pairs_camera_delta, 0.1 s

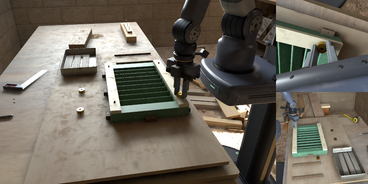R 153 4 872, 0 88 48, 67 36 -65, 23. Base. Camera 520, 0 -88 -48

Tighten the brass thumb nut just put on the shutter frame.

position x=+0 y=+1 z=+0 grip=+10 | base forward=+0 left=+0 turn_left=+0.0
